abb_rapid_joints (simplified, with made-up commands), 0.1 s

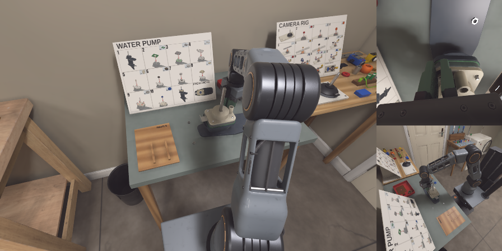R joints 19 24 92 2 65 -125, 510 -154 95, -1 3 -100, -97 -25 0, 9. Torso joints 424. Base. Head -14 49. Camera 15 147 590, 64 -16 -75, -25 -97 0
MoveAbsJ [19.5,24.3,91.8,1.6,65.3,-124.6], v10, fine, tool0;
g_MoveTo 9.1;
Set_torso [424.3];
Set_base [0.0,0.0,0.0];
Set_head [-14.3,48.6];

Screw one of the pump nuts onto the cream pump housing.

MoveAbsJ [19.5,24.0,92.1,1.4,65.4,-112.0], v30, fine, tool0;
g_MoveTo 19.1;
